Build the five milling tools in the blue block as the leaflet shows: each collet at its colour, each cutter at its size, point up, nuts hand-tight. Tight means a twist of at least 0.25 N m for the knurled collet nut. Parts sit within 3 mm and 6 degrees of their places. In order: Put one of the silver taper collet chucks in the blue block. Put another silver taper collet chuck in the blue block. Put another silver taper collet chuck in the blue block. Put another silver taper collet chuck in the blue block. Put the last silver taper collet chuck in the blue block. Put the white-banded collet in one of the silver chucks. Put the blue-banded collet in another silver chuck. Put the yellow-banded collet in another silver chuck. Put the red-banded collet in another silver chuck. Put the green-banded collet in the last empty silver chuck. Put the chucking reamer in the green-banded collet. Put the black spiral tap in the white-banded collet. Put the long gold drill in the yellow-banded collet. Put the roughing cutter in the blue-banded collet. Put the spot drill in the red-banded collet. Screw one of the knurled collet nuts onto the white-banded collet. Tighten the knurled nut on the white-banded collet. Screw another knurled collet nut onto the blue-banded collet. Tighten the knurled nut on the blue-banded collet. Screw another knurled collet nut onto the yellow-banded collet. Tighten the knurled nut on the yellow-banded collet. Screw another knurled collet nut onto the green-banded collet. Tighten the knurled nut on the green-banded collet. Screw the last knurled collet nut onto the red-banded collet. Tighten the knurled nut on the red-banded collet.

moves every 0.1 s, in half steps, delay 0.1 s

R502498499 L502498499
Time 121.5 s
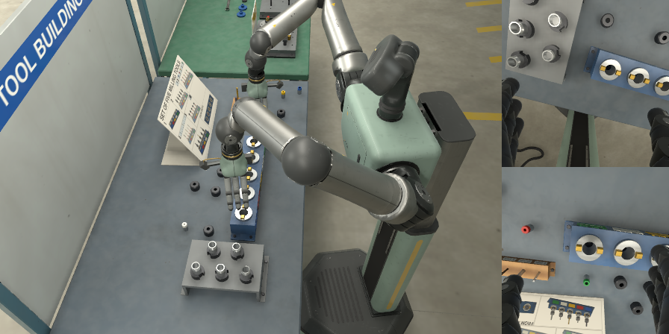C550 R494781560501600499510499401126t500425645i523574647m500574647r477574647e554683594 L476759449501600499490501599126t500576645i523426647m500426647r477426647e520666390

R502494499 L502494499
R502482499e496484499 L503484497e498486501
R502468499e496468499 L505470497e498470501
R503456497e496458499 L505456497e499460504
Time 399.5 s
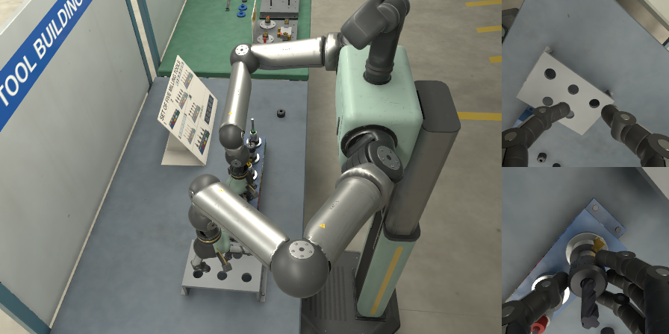C550 R478805470500600500430500428037t500474645i523519645m500529647r477517645e486705537 L464763386500600500410500456032t500526645i523397629m500476646r477398629e513674336

R504498501500396502500t500493499i500511501m500507499r500512501
R504496499500392502500m500506499r500511501
R502498499500392502500t500496500i500507501m500502500r500508501e496470483
R502498500500392502500m500499500
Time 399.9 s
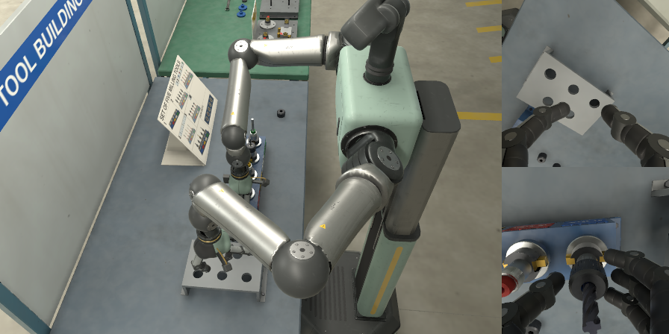C550 R478805470500600500501500400049t500469645i523528646m500535646r477527646e485699535 L464763386500600500410500456032t500526645i523397629m500476646r477398629e514674336

R501498502500394502500m500497500r500503501
R501498502500394500500m500496500e497472485
R502498500500394500500
R502498500500394502500e499468477
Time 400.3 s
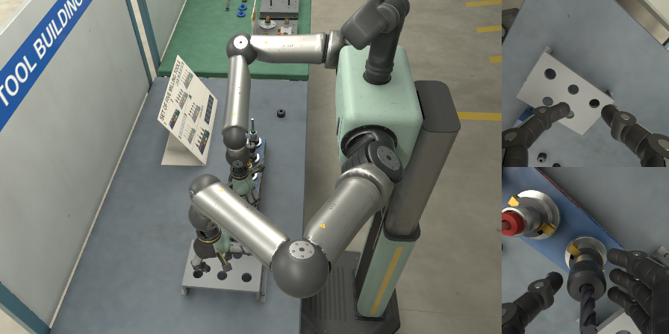C550 R478805470500600500579500438047t500467645i523530646m500532647r477531647e485691531 L464763386500600500410500456032t500526645i523397629m500476646r477398629e514674336

R504500501500394502500
R504498501498392501500
R502498500498394501500e502468474
R502498500500392502500
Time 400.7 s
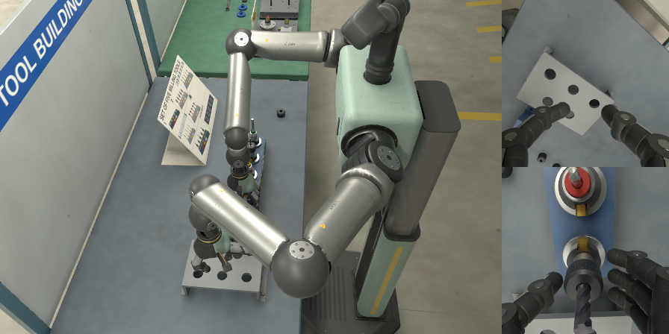C550 R478805470500600500600500503046t500467645i523530646m500531647r477531647e485686528 L464763386500600500410500456032t500526645i523397629m500476646r477398629e514674336

R504498501500392502500
R504498501500392502500e502486490
R501498502500392502500e501496496
R501498502500392502500e500500500
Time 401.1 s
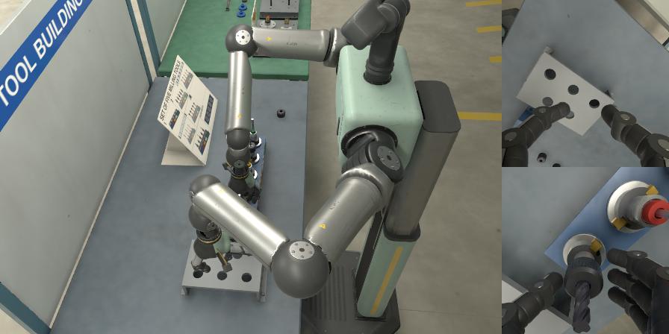C550 R478805470500600500567500574046t500467645i523530646m500531647r477531647e486680523 L464763386500600500410500456032t500526645i523397629m500476646r477398629e514674336

R501498502500394502500e500502502
R504500501500394502500e499504496
R504500501500392502500e499506498
R504498501500394502500
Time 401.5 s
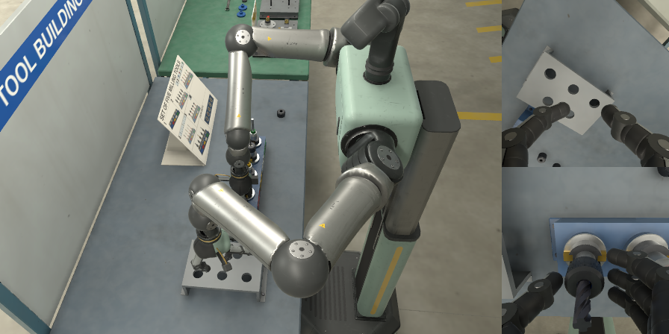C550 R478805470500600500492500600046t500467645i523530646m500531647r477531647e486680523 L464763386500600500410500456032t500526645i523397629m500476646r477398629e514674336

R501498502500394502500e500500498
R501498502500394502500
R503500503500398502500
R502498500500416502500
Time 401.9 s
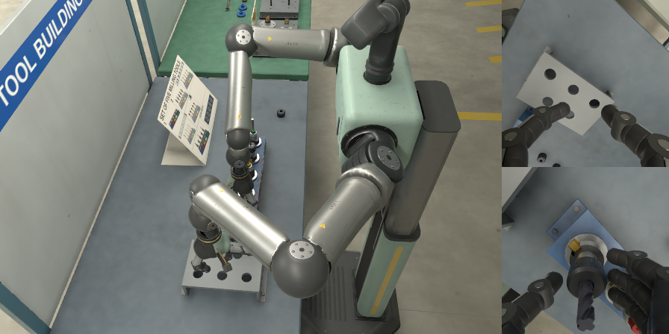C550 R478805470500600500418500557046t500467645i523530646m500531647r477531647e486677520 L464763386500600500410500456032t500526645i523397629m500476646r477398629e514674336

R502498500500440500500
R501498502500468500500
hold
R503498503500498500500
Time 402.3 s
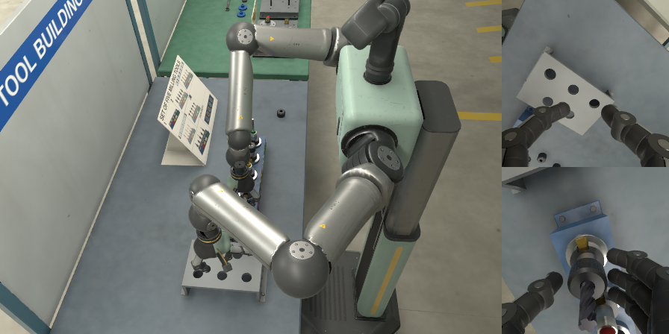C550 R478805470500600500405500531046t500467645i523530646m500531647r477531647e487675518 L464763386500600500410500456032t500526645i523397629m500476646r477398629e514674336

hold
Rt500502500i500499500m500498500r500498500
Rt500506500i500495500m500495500r500495500
R501500502500502500500t500509500i500492500m500491500r500491500
R501500502500504500500t500505500i500496500m500495500r500495500
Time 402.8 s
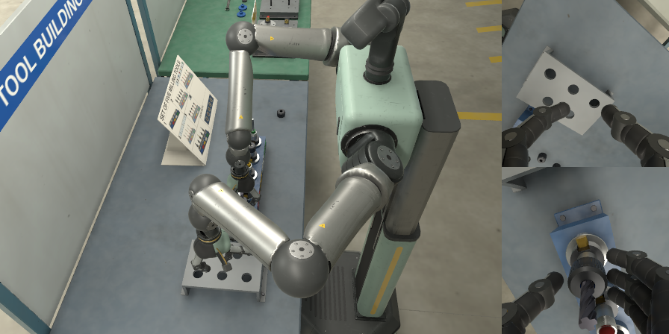C550 R478805470500600500405500531043t500469645i523529646m500529647r477529647e487675518 L464763386500600500410500456032t500526645i523397629m500476646r477398629e513674336

R501498502500512500500t500505500i500496500m500501500r500495500
R503498503500532500500t500501500i500500501m500498500r500499500
R501500502500558500500t500506499i500498500m500495499r500498500
R501498502498582500500t500510497i500496499m500492498r500496499
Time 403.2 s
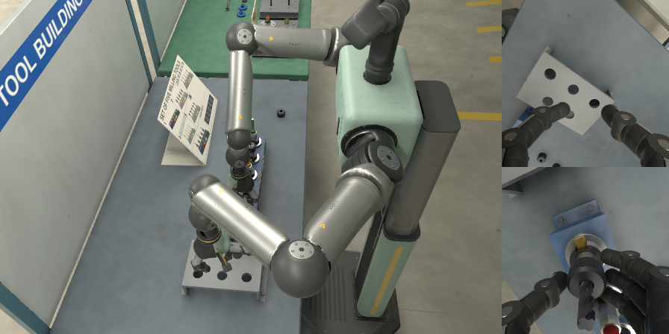C550 R478805470500600500412500547036t500474645i523524647m500527647r477523647e486677520 L464763386500600500410500456032t500526645i523397629m500476646r477398629e514674336

R501498502500596500500t500512496i500495498r500495498
R501498504500602498500t500510497i500497499r500497499
R501498504500606498500t500508498m500494499
R501498504500604500500t500509497m500493498
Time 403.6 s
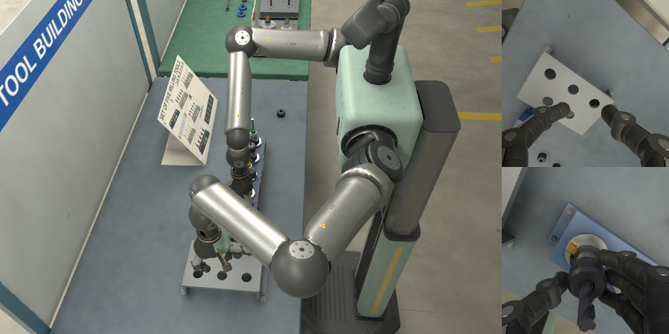C550 R478805469500600500456500590033t500476645i523520645m500527647r477519645e485682525 L464763386500600500410500456032t500526645i523397629m500476646r477398629e514674336

R501500504500604500500t500510497i500499500m500492498r500499500
R501500506500604498500t500511497i500498500m500491498
R502500507500606498500e501528515
R502500507502604499500t500513496i500497500m500490498r500497500
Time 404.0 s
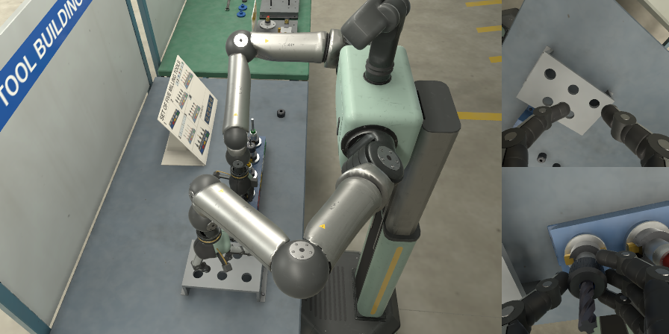C550 R478805469500600499532501595033t500476645i523519645m500527647r477519645e485690530 L464763386500600500410500456032t500526645i523397629m500476646r477398629e514674336

R502498507502604499500
R504500507500606498500
R504500507500604498500t500512496
R504500507500604498500
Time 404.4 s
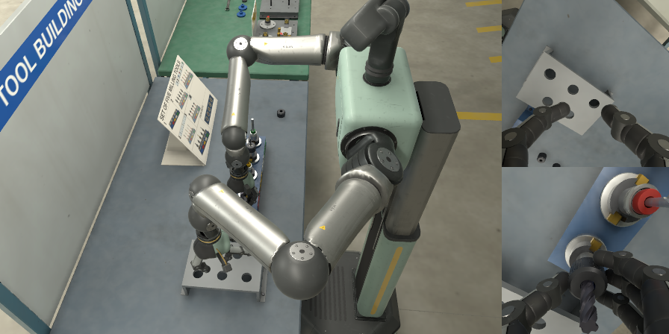C550 R478805469500600500589500545033t500476645i523517645m500527647r477516645e485696533 L464763386500600500410500456032t500526645i523397629m500476646r477398629e514674336

R504500507500604498500m500489497e502524507
R505500505500604498500
R505500505500606498500
R505500505500606498500e503526503
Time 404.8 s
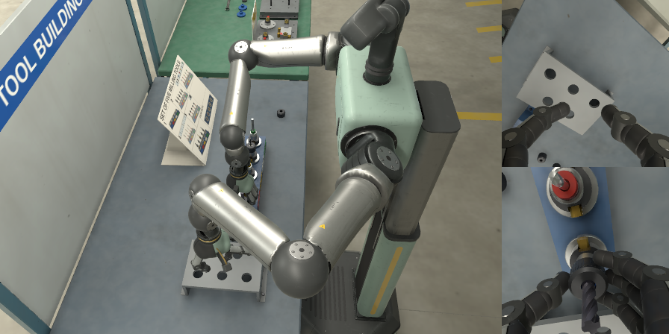C550 R478805469500600500591500459032t500477644i523517645m500527647r477516645e486704537 L464763386500600500410500456032t500526645i523397629m500476646r477398629e514674336

R505500503500602498500e499504494
R505500503500604498500t500512497i500498499m500486497r500499499
R505500503500604500500e499498496
R505498503500602500500
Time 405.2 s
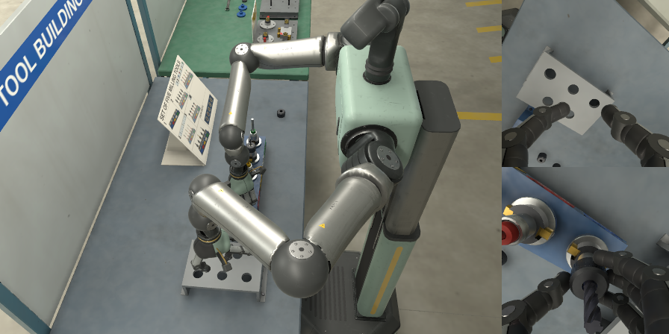C550 R478805470500600500536499407032t500478644i523517645m500528647r477516645e486705537 L464763386500600500410500456032t500526645i523397629m500476646r477398629e514674336

R504498501500602498500m500484496r500499500e498496491
R504498501500604498500t500510496m500485496e498498491
R504498501500604500500t500509497m500487497r500500501e499500496
R502498500500604500500t500508497i500499499m500488497r500501500e499498496
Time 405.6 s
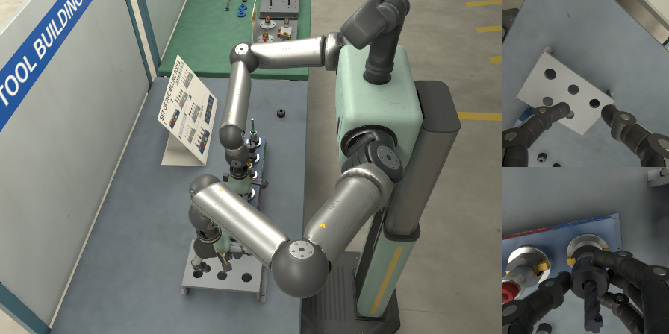C550 R478805470500600500470500405032t500478645i523517645m500528647r477515645e486704537 L464763386500600500410500456032t500526645i523397629m500476646r477398629e514674336

R500498502500602498500t500507498
R500500502500582498500i500501500m500487497r500501500e502512500
R499500504500560500500t500509497i500499500m500486497
R499498504500534500500t500511496r500499500
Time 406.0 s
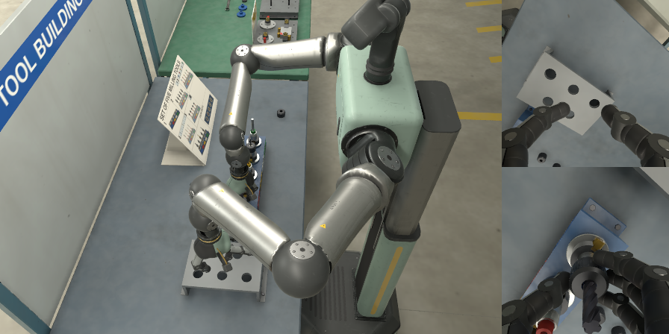C550 R478805470500600500412500452033t500477645i523517645m500528647r477516645e486706537 L464763386500600500410500456032t500526645i523397629m500476646r477398629e514674336

Rt500512496i500498500
hold
Rt500511497
R501498502500500500500
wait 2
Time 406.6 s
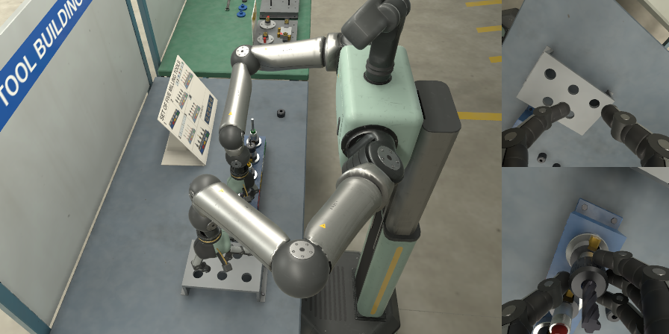C550 R478805470501600500408501462032t500477645i523517645m500528647r477515645e487707537 L464763386500600500410500456032t500526645i523397629m500476646r477398629e513674336

hold
R501500502500498502500t500509497i500499500m500488497
R499500504500494502500t500504499m500495499
R499500504500480500500t500499500i500501500m500501500
R499500504500464500500r500501500
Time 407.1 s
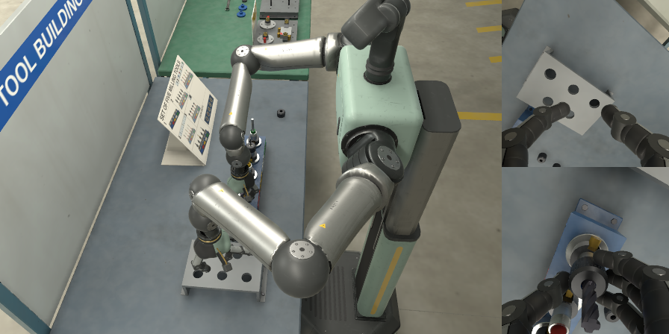C550 R478805470500600500409500459033t500477645i523517645m500528647r477515645e487707537 L464763386500600500410500456032t500526645i523397629m500476646r477398629e513674336

R499500504500438502500i500501500m500501500r500502500
R501498502500414502500t500500499i500501500m500501500
R502498500500402502500t500498500i500502500m500503500r500503500e495468488
R504498501500396502500t500494500i500507500m500506500r500508501
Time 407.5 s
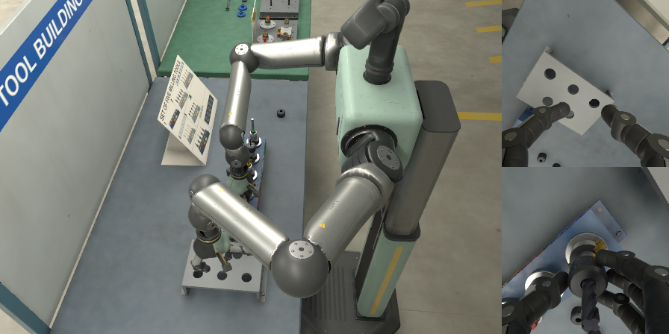C550 R478806470500600500449500414037t500475645i523519646m500530647r477517645e486702536 L464763386500600500410500456032t500526645i523397629m500476646r477398629e513674336

R504496501500394502500t500490499i500512500m500507499r500512501
R504498501500392502500t500493499m500504499r500511501
R502498500500392500500t500496500i500506501m500500499r500508501e496468481 Le495502503
R502498500500392502500m500498500
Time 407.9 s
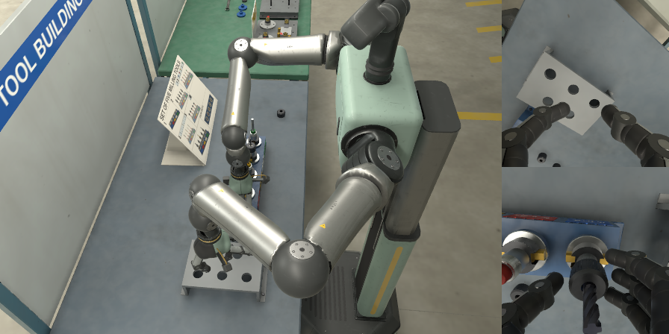C550 R478806470500600500517500401050t500468644i523530646m500535647r477528646e485698534 L464763386500600500410500456032t500526645i523397629m500476646r477398629e514674336

R502498500500394502500m500497500
R504500501500394502500m500497500e498468481
R502498500500390502500
R502498500500390502500
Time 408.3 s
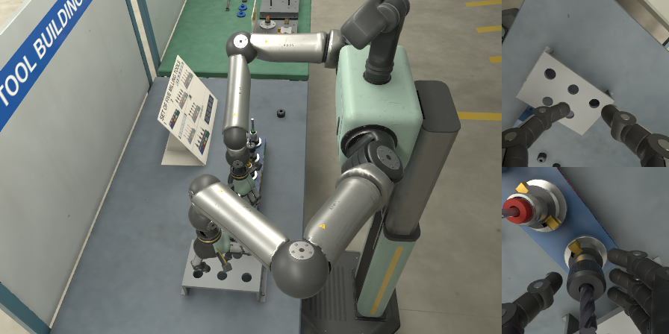C550 R478806470500600500583500444048t500467645i523531647m500532647r477530647e485691530 L464763386500600500410500456032t500526645i523397629m500476646r477398629e514674336

R504498501500394502500e501466478
R503498503500392502500
R502498500500392502500
R502498500500392502500e502480482
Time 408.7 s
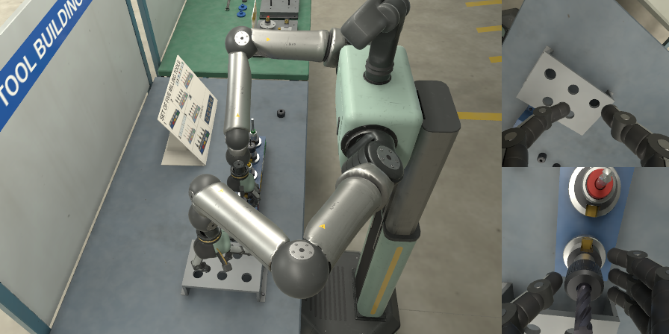C550 R478805470500600500598500521047t500467645i523531647m500532647r477530647e485683525 L464763386500600500410500456032t500526645i523397629m500476646r477398629e513674336

R504498501500392502500e501492486
R503498503500392502500e500502500
R501498502500392502500e500502502
R501498502500392502500e500500500
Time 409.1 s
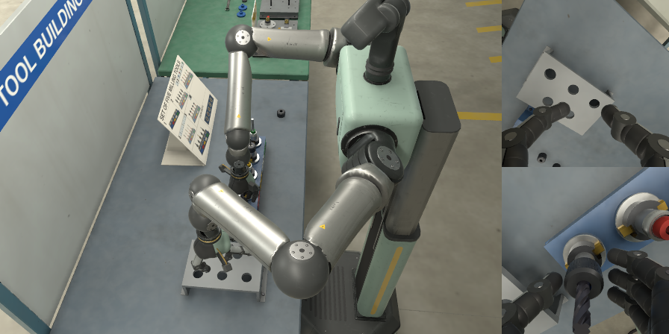C550 R478805470500600500552500586047t500467645i523531647m500532647r477530647e485680523 L464763386500600500410500456032t500526645i523397629m500476646r477398629e513674336

R502498500500392502500e500498490
R504500501500392502500e500502492
R502498500500394502500e500502502
R503500503500392502500e500500500
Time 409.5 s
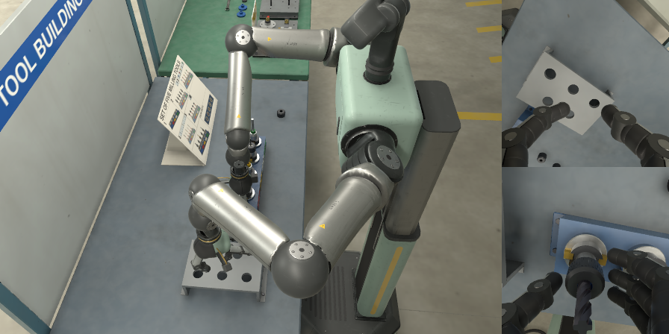C550 R478805470500600500465500594047t500467645i523531647m500532647r477530647e486680523 L464763386500600500410500456032t500526645i523397629m500476646r477398629e513674336

R503498503500392502500e500502502
R503498503500396502500
R501500502500414502500
R502498500500438502500
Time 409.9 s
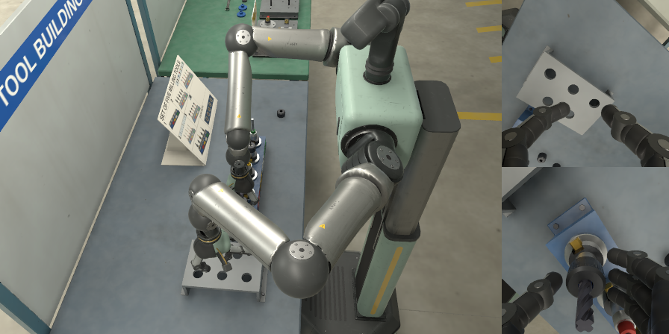C550 R478805470500600500414500551047t500467645i523531647m500532647r477530647e486679522 L464763386500600500410500456032t500526645i523397629m500476646r477398629e513674336

R502498500500466500500
hold
hold
hold
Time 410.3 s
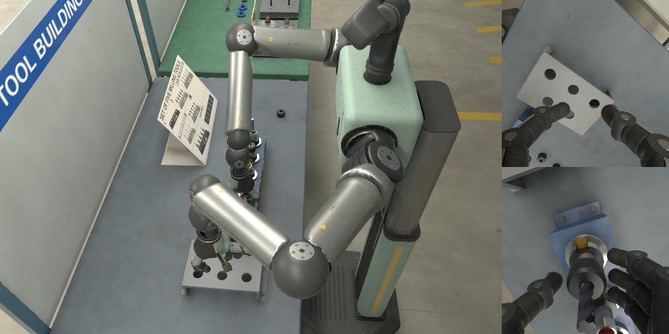C550 R478805470500600500405500531047t500467645i523531647m500532647r477530647e486677520 L464763386500600500410500456032t500526645i523397629m500476646r477398629e514674336

Rt500504500i500496500m500497500r500496500
R503498503500502500500t500507500i500493500m500493500r500495500
R503498503500504500500t500510500i500495500m500490500r500495500
R501498502500512500500t500505500i500495500m500495500r500495500
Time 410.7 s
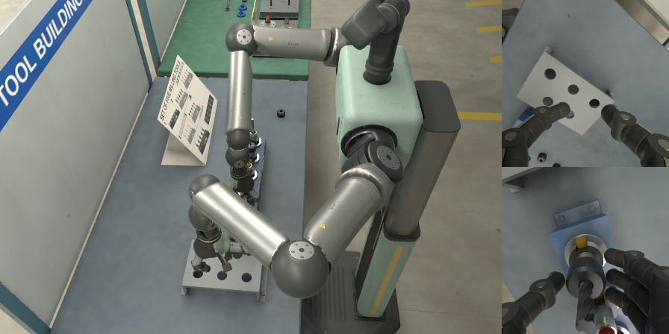C550 R478805470500600500405500532039t500471645i523527647m500528647r477527647e486677520 L464763386500600500410500456032t500526645i523397629m500476646r477398629e513674336

R501498502500534500500t500505500i500495500m500501500r500495500
R501500502500556500500t500501500i500499500m500499500r500499500
R501500502500580500500t500506498i500499499m500496499r500499499
R501498502500596500500t500510497i500497499m500492498r500497499
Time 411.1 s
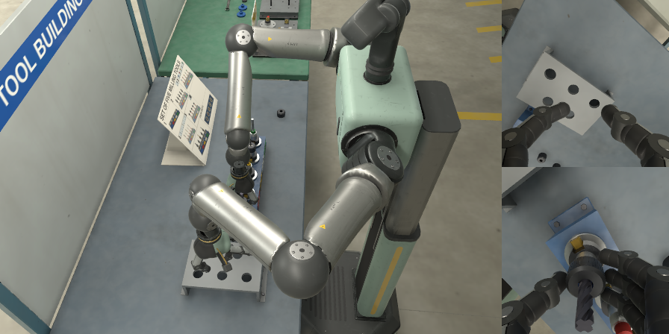C550 R478805470500600500420500560035t500474645i523523647m500527647r477523647e486679522 L464763386500600500410500456032t500526645i523397629m500476646r477398629e513674336

R500498502500602500500t500514495i500495498m500492498r500495498
R499498504500606498500r500496499
R499498504500604498500t500513496i500496499m500491498r500497499
R499498506500604500500
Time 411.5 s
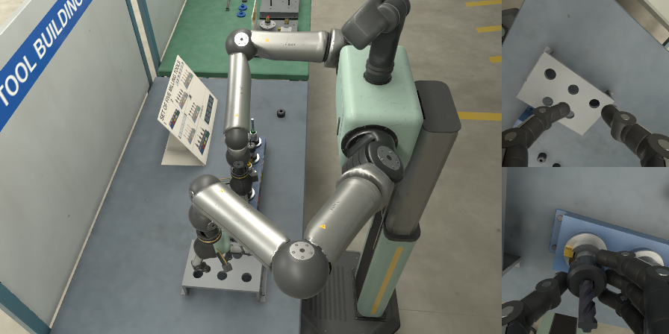C550 R478805470501600500484500599033t500476644i523519645m500526647r477519645e485686528 L464763386500600500410500456032t500526645i523397629m500476646r477398629e513674336

R500498508500606500500i500498500m500490498
R500500508500606498500i500499500
R500500508502604499500e502528511
R502500509502604499500e502524509
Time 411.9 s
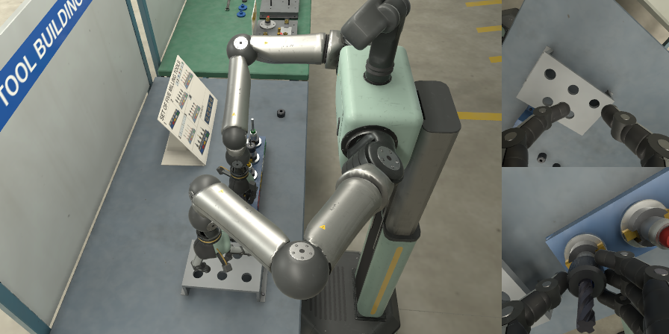C550 R478805469500600499559501581032t500475645i523518645m500526647r477518645e485694532 L464763386500600500410500456032t500526645i523397629m500476646r477398629e513674336

R502500511502606499500
R502500511500606498500
R503500511500606498500
R505500512502604499500
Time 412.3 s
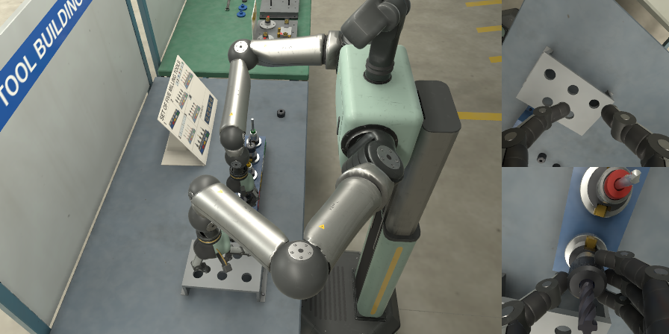C550 R478805469500600499599500515033t500476645i523518645m500526647r477518645e485700535 L464763386500600500410500456032t500526645i523397629m500476646r477398629e513673336

R506500510502604499500
R506500510502606499500e500506500
R506500510500606498500e499498498
R506500508500606498500e500502500
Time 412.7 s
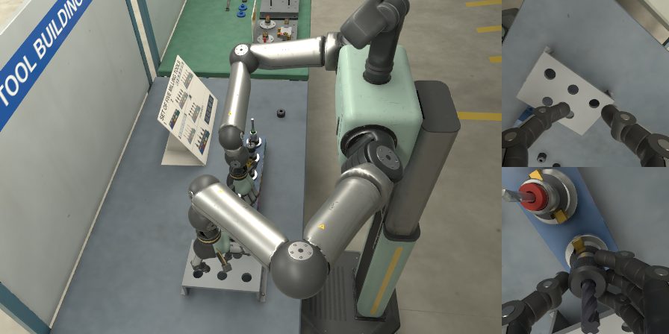C550 R477805469500600500580500441033t500477644i523519645m500527647r477518645e486705537 L464763386500600500410500456032t500526645i523397629m500476646r477398629e513674336

R507500506500604498500t500510497i500497499m500487497e499500496
R505500505502604499500e500506498
R505500503502606499500e499496496
R505500503500606498500
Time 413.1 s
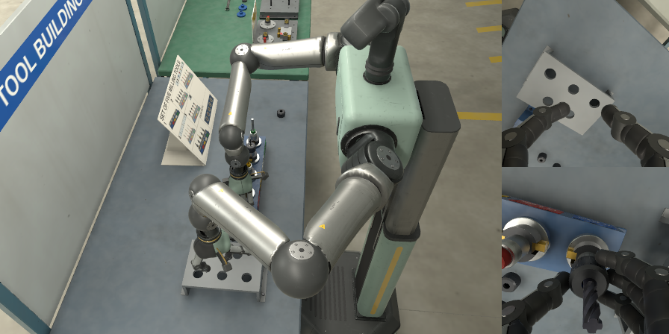C550 R478806470500600500515500401032t500478644i523519645m500528647r477518645e486705537 L464763386500600500410500456032t500526645i523397629m500476646r477398629e513674336

R505500503500604500500e499498496
R505498503500604498500e499492498
R503498503500604498500
R504498501500602498500e499504494
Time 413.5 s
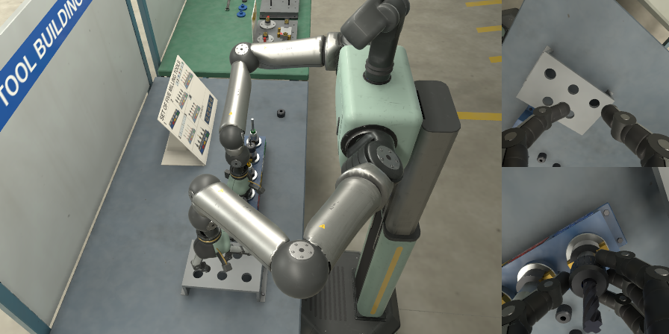C550 R478806470500600500441500419032t500477644i523519645m500528647r477518645e486704537 L464763386500600500410500456032t500526645i523397629m500476646r477398629e514674336

R501498502500584500500e498496491
R501498502500560500500
R501498502500532500500
hold
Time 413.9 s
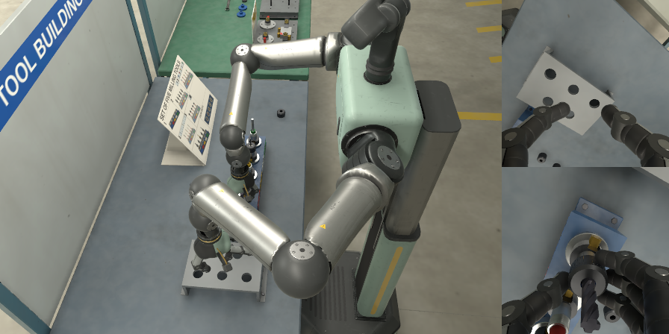C550 R478806470500600500407500462032t500477645i523519645m500527647r477518645e486705537 L464763386500600500410500456032t500526645i523397629m500476646r477398629e514674336

R500498502500502500500
hold
Rt500508498i500498500m500491498
R500498502500498500500t500503499i500499500m500497499
R500498502500494500500t500499500i500501500m500501500
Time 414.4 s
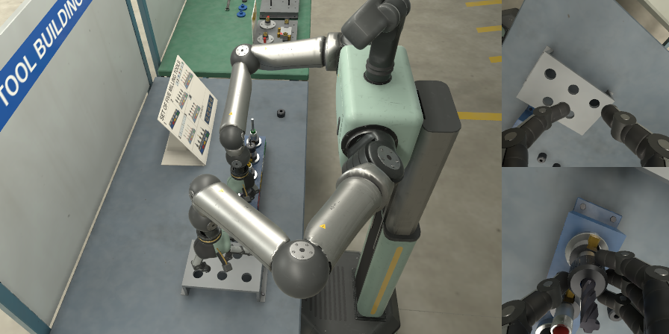C550 R478806470500600500406500465032t500477645i523518645m500527647r477518645e486706537 L464763386500600500410500456032t500526645i523397629m500476646r477398629e513674336

R501498502500482500500r500501500
R501498502500464500500i500502500m500501500r500502500
R501498502500438502500t500499500m500501500e496480491
R502498500500416502500t500497500i500503500m500503500r500504500
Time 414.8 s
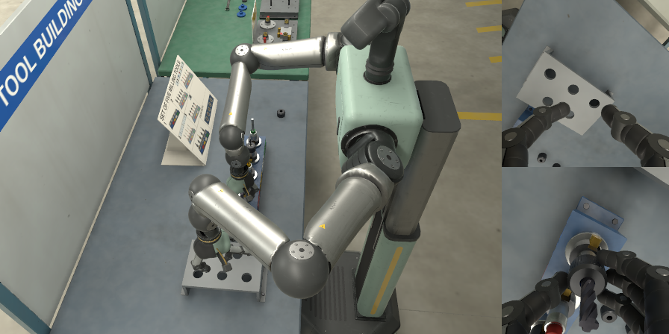C550 R478806470500600500412500452036t500475645i523520646m500528647r477519645e486705537 L464763386500600500410500456032t500526645i523397629m500476646r477398629e513674336

R504498501500402502500t500492500i500508500m500507500r500508501
R504498501500394502500i500509501m500505500r500509502e496472485
R502498500500390500500t500495500m500502500r500508502
R502498500500392500500m500499500r500505501
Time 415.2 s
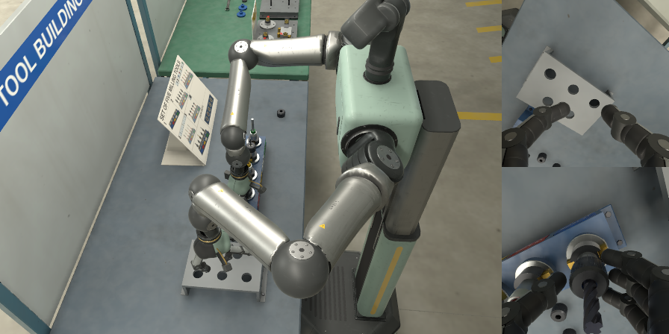C550 R478806470500600500474500404047t500469645i523528646m500533647r477527646e485697534 L464763386500600500410500456032t500526645i523397629m500476646r477398629e513674336

R504500501500392502500i500502500m500498499e496468483
R504498501500392502500
R502498500500390502500i500501500r500501500
R502498500500390502500e499466477
